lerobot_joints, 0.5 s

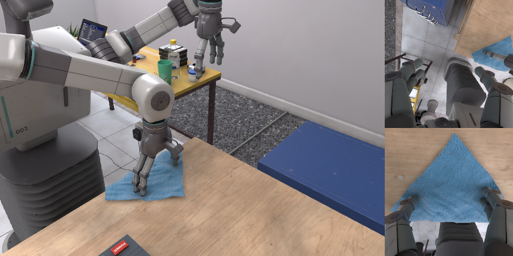R joints 148 -2 -119 93 134 -65 159, 561 95 15, -1 0 -100, 8 -100 0, 121, tips 0 -69 145, 12 69 146, -12 70 147. L joints 160 63 -114 93 -66 112 -45, 513 347 232, 0 0 -100, 26 -97 0, 100, tips 0 60 146, 12 -57 147, -12 -57 147. Torso joints 120. Camera 1039 -310 563, -56 63 -54, 75 67 1
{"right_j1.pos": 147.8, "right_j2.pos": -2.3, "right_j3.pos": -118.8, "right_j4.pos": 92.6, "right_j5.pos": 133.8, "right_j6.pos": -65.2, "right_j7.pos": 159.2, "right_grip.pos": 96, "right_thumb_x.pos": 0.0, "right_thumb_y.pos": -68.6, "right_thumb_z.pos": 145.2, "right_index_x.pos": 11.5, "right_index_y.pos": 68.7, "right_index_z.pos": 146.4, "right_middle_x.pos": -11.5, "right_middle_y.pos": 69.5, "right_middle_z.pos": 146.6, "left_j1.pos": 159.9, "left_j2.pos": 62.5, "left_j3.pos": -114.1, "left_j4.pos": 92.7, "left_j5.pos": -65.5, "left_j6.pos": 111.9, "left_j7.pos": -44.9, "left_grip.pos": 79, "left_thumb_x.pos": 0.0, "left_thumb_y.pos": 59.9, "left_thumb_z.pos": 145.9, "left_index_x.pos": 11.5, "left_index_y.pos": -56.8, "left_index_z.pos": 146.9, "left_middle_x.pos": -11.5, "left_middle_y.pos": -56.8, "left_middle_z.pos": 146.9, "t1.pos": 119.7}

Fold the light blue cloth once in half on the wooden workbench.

{"right_j1.pos": 137.7, "right_j2.pos": -6.1, "right_j3.pos": -117.4, "right_j4.pos": 73.7, "right_j5.pos": 129.1, "right_j6.pos": -73.4, "right_j7.pos": 134.7, "right_grip.pos": 94, "right_thumb_x.pos": 0.0, "right_thumb_y.pos": -66.9, "right_thumb_z.pos": 146.0, "right_index_x.pos": 11.5, "right_index_y.pos": 67.8, "right_index_z.pos": 146.8, "right_middle_x.pos": -11.5, "right_middle_y.pos": 68.2, "right_middle_z.pos": 147.5, "left_j1.pos": 155.7, "left_j2.pos": 58.5, "left_j3.pos": -117.4, "left_j4.pos": 91.6, "left_j5.pos": -66.4, "left_j6.pos": 103.9, "left_j7.pos": -23.3, "left_grip.pos": 53, "left_thumb_x.pos": 0.0, "left_thumb_y.pos": 46.2, "left_thumb_z.pos": 146.0, "left_index_x.pos": 11.5, "left_index_y.pos": -35.2, "left_index_z.pos": 146.9, "left_middle_x.pos": -11.5, "left_middle_y.pos": -35.2, "left_middle_z.pos": 146.9, "t1.pos": 119.7}
